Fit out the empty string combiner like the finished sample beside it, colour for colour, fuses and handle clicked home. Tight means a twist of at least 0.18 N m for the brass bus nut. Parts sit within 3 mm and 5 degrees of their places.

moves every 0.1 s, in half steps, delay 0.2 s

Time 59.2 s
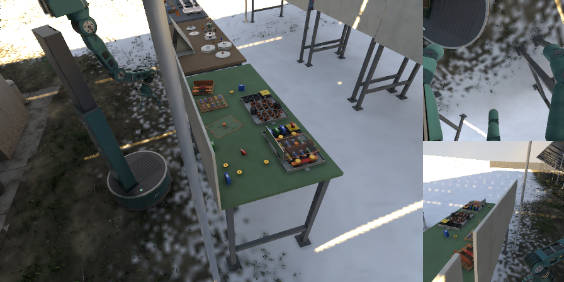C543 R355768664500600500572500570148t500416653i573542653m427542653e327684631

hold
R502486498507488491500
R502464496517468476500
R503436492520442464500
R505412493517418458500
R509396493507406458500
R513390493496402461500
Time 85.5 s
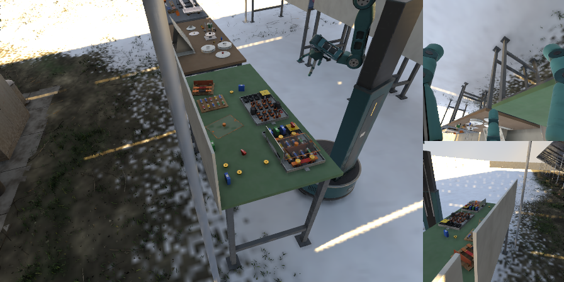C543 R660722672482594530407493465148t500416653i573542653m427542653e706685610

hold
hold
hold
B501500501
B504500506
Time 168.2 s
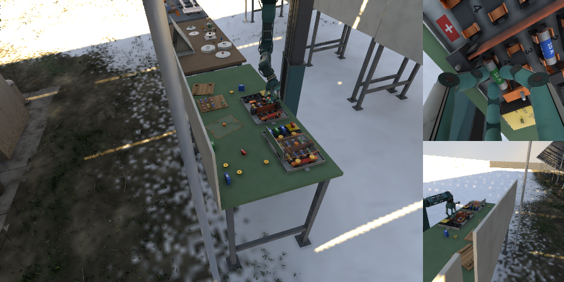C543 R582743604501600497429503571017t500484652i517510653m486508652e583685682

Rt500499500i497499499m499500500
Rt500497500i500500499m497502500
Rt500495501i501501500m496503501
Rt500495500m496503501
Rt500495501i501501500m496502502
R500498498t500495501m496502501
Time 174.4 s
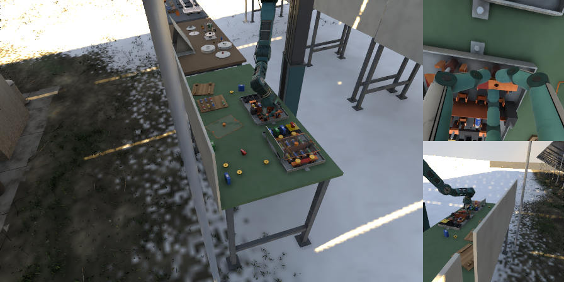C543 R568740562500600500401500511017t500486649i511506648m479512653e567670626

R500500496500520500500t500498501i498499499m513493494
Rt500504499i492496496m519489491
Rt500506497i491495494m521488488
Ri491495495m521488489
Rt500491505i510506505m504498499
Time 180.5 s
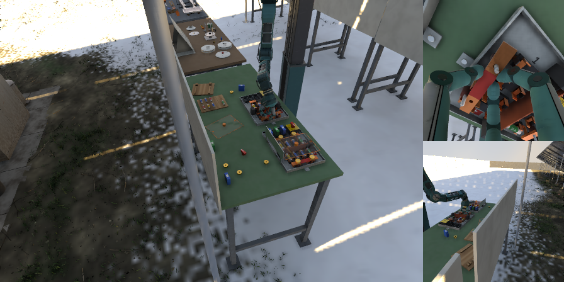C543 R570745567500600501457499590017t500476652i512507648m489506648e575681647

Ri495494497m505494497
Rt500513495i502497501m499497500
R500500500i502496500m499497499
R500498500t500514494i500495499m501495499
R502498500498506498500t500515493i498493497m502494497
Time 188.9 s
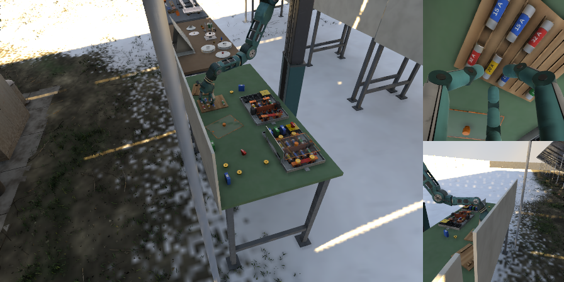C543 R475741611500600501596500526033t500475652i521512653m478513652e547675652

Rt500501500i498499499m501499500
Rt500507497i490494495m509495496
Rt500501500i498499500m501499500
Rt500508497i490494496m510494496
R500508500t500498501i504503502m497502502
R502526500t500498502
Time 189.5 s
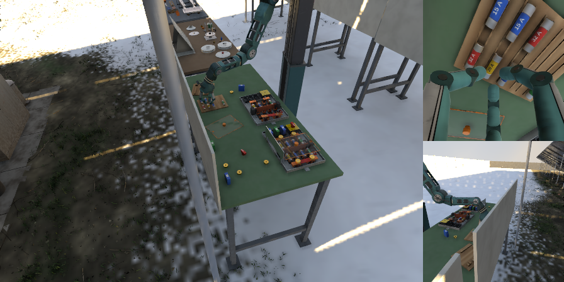C543 R475741611500600500597500526023t500479651i516509650m483510650e547676652

R502538502498500500500
R502538502t500498501
R500528500i501501501
R500514500
hold
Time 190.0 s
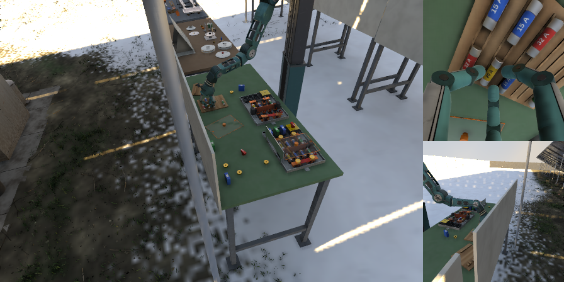C543 R475747612500600499597500526029t500477653i520511652m480511652e546675652

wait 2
Rt500502500i498499500m501499500
Rt500505500i496498500m504498500
Rt500505500
Rt500505500i496497500m504498500
Rt500500499i496497500m504498500
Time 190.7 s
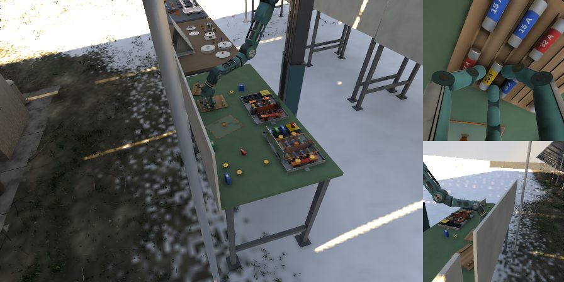C543 R475749612500600500597500526026t500479653i519511653m481511652e546675651

Ri496497500m504498500
R500500498t500503499i498499499m502499499
R500480498
R502452498i499499499
R513428495
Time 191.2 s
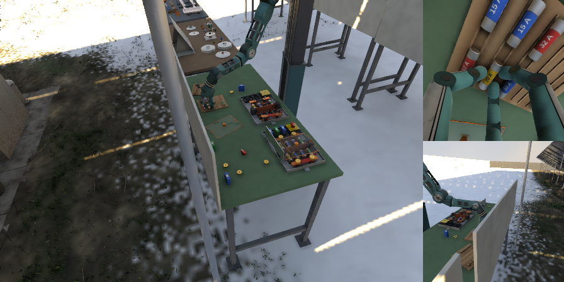C543 R475749612500600500597500526019t500480652i515509653m486508653e546675651

R530418487
R563430473
R598450457
R619476447
R625490444500502498500
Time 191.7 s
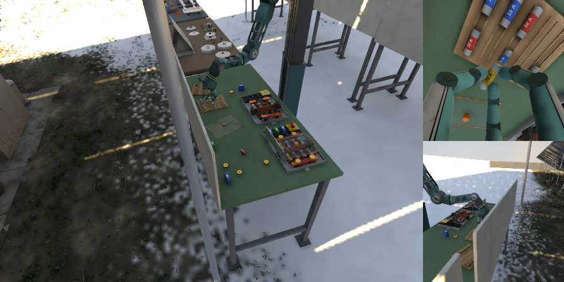C543 R482732609499600499597501526019t500481653i515509652m485508652e552678653

R627498444
R625500444
R625502444
R625500444
R625502446
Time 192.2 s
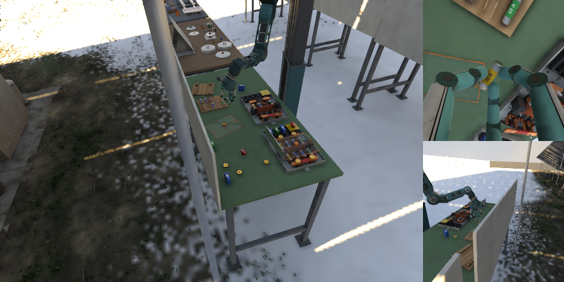C543 R513729594499600499597501525019t500481653i515509652m485508652e567682653

R623502446
R621510445
R615520449
R587534462
R551542476
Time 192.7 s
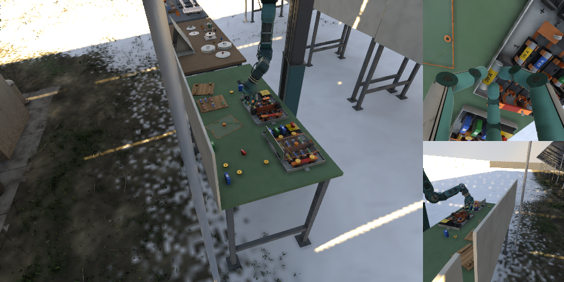C543 R546730580499600499597501525019t500481653i515509652m485508652e576682649

R521532488
R506512497
hold
R500500502
R500502502
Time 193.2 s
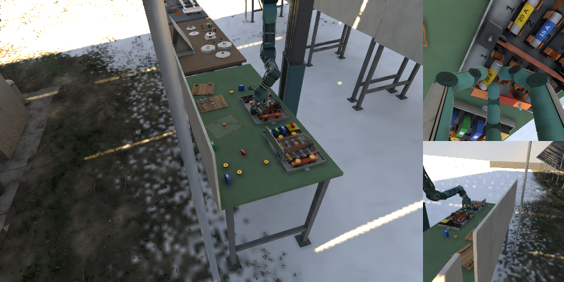C543 R559737574500600499597500525019t500481653i515509652m485508652e579681645

R500512502502502500500
R502526502504502500500
R502530502
R500526502
R500516502
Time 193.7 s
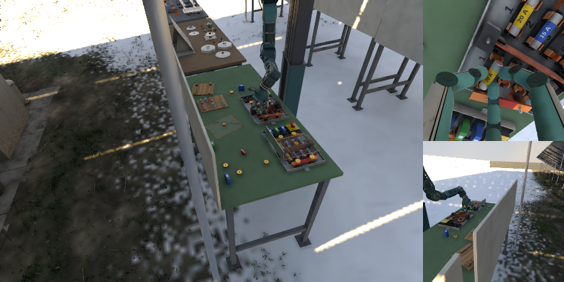C543 R559740574500600501597500524019t500481653i515509652m485508652e579680644

hold
hold
R500500500502500500500i500500499
Rt500501499i501501500m499501500
Rt500499499i503502500m497502500
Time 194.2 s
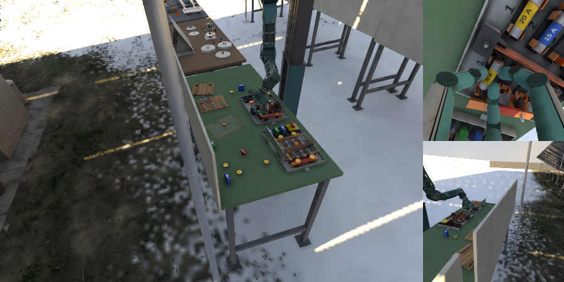C543 R559743575500600501597500524018t500481653i515508652m485508652e579680644

Rt500498500m496502501
Rt500498500i503502500m496502501
Rm497502501
R496496500m497502501
R492486497
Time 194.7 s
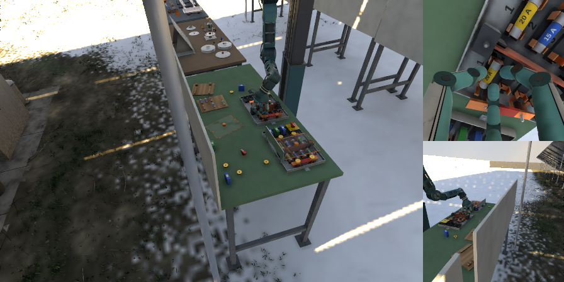C543 R559743575500600502597500524024t500479653i518510652m483510652e579680644

R486482496498500500500m500500501
R481486494m501500500
R480494496498500500500
R488500497
R498506498
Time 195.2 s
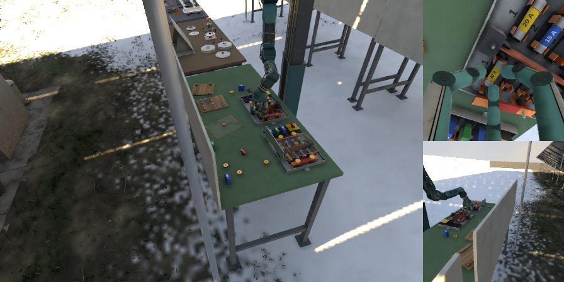C543 R556740574500600501597500524027t500479653i519511652m481511653e579680644

R502512498
R502518500
R500524502i500500501
R500526502
Rm498501501
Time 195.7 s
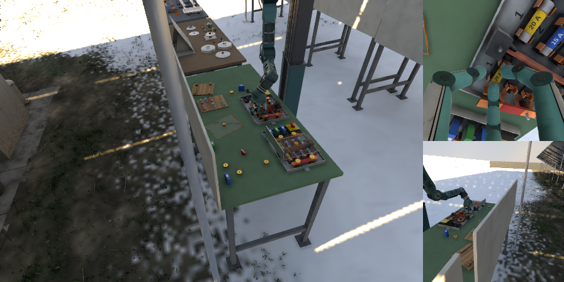C543 R555741573500600500597500524025t500479653i518511652m482510652e578680643

R498510502m498501502
R498494502
R500478502i502501502m497502502
R500466500m498501501
R502468502m500500499
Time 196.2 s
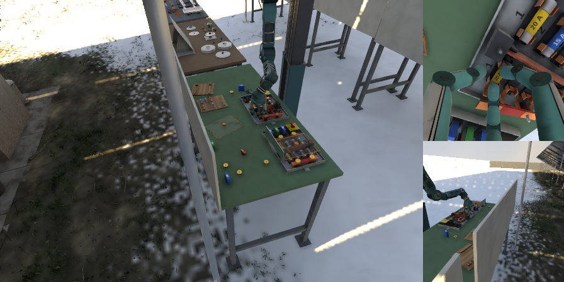C543 R555742573500600500597500524025t500479653i518510652m482510652e578680643

R500480502i499500499
R500494502
hold
hold
hold
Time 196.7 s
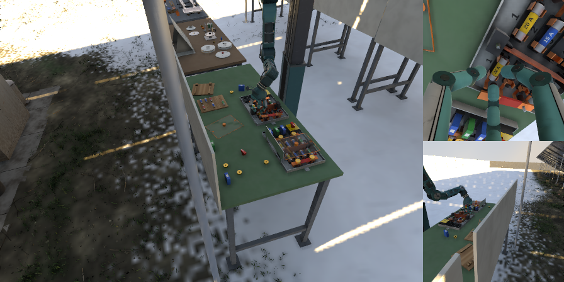C543 R555736574500600500597500524026t500479653i518511652m481511652e578680643

R481478510t500498500i502501500m499501500
R457458525
R420460545
R392478562
R375490568500498500500
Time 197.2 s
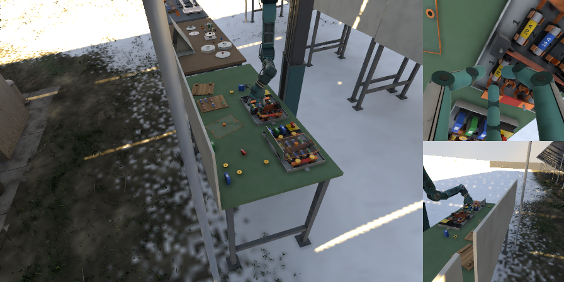C543 R551732575500600500597500524028t500477653i519511652m481511652e577681645

R373496572
R373500570
R375500570
R375500568
R375504568
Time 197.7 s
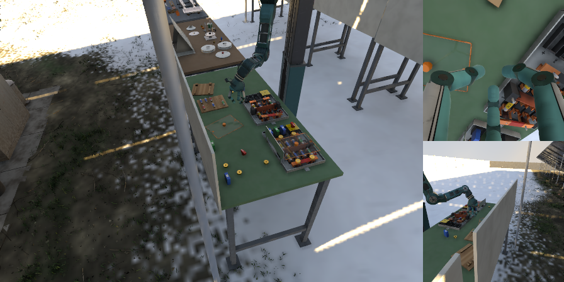C543 R520729593501600500597499525030t500477653i520512652m480511652e569683654

R377520569
R388536562
R423552544500498502500
R459556524
R487540509
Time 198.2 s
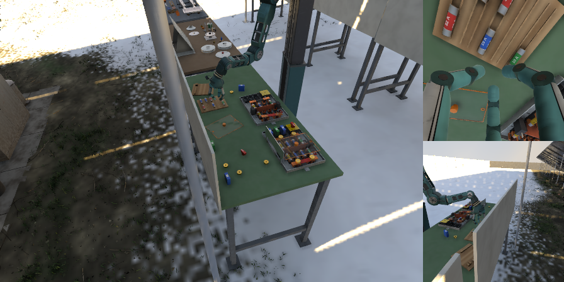C543 R489733611501600500597499525030t500477653i520512652m480511652e557680656

hold
hold
hold
R500518500
R500536498
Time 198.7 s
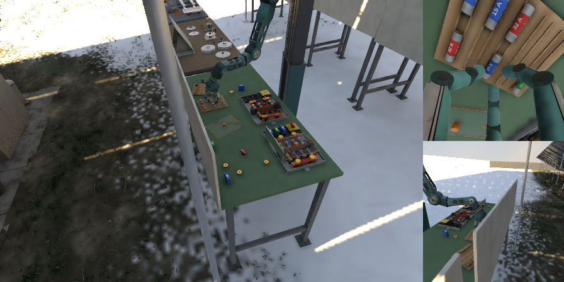C543 R483741614500600500597500526030t500477653i520512652m480511652e555680656

R502542498
R502534498
R500520500
hold
hold
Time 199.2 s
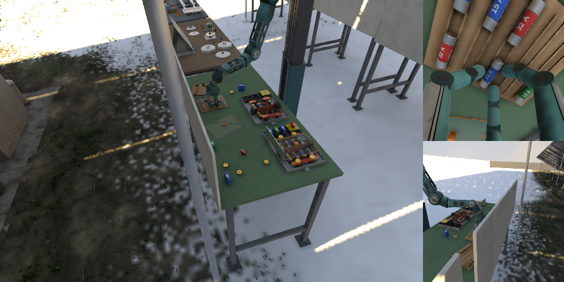C543 R484748614500600500597500526030t500477653i520512652m480511652e554679655

Rt500502500i498499500m502499500
Rt500505500i496498500m504498500
hold
Rt500505500i496498500m504498500
Rt500505500i496497500m499500500
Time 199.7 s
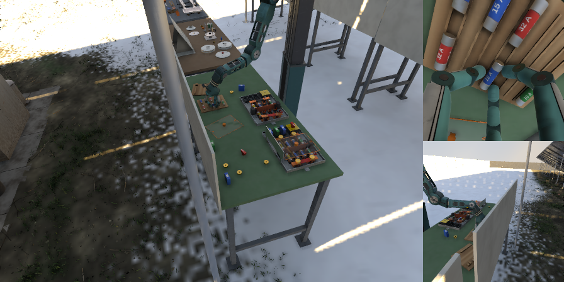C543 R483749613499600500597501526027t500478653i519511652m482511652e554679655

Rt500500499i495497500
Rt500499500
Rt500503499i497498498m503498499
R500500498
R500478498
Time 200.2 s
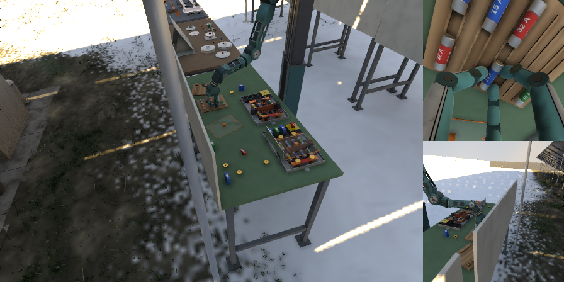C543 R484749614500600500597500526023t500481653i517510653m482511652e554679655

R502450496
R515426494
R536418486
R570430472
R602452455
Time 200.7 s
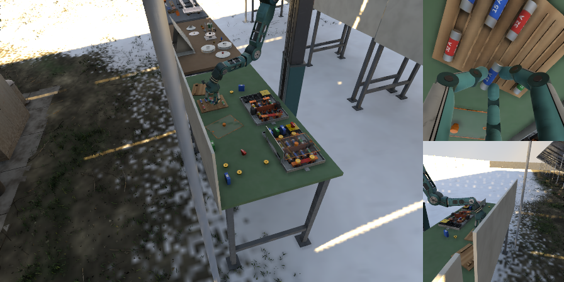C543 R485740613500600500597500526020t500482653i516509652m484509652e556680656

R623478446
R627492444
R627500444500502498500
R627502446
R627502446
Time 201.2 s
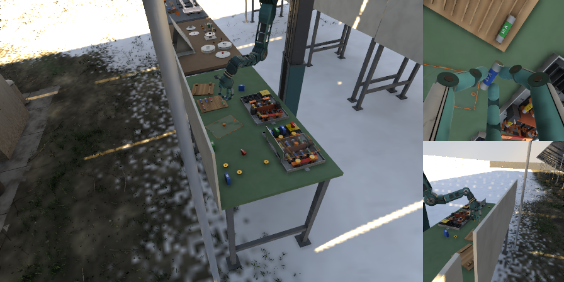C543 R510729602499600500597501526020t500482653i516509652m484509652e568683658

R627502446
R625500444
R625502444
R623512446
R614522451
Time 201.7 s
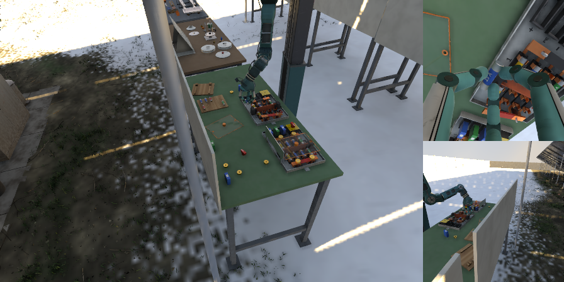C543 R539729589499600500597501525020t500482653i516509652m484509652e576684655

R585536463
R549542477
R519530490
hold
hold
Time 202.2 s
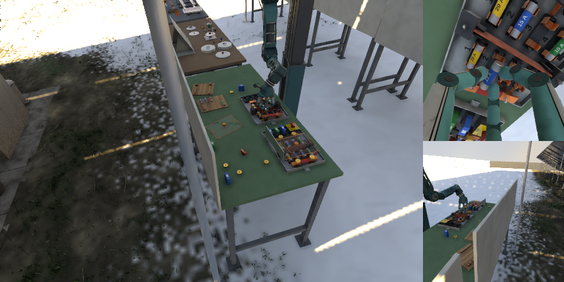C543 R567736577499600500597501525020t500482653i516509652m484509652e582681647

R500500502
R500502502500502500500
R502514502502502500500
R500524504504504500500
R500528504
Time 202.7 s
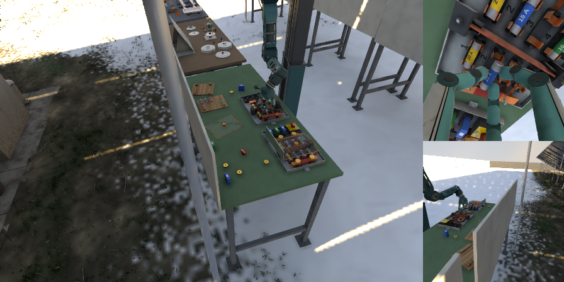C543 R568738576500600500597500525020t500482653i516509652m484509652e582681647

R500524502
hold
R500504500
hold
hold
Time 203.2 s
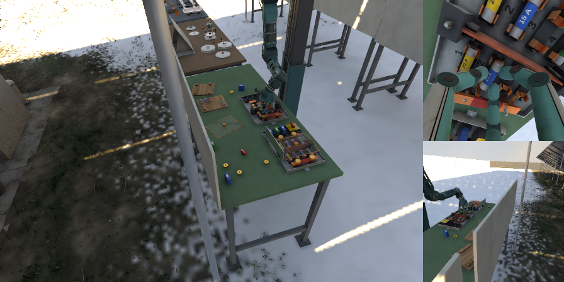C543 R568743577500600502597500523020t500482653i516509652m484509652e582681646

hold
Rt500501499i499500500
Rt500499499i502501500m499501500
Rt500497500i503502501m498501501
Rt500498500m497502501
Rt500498500
R500500500m497502501
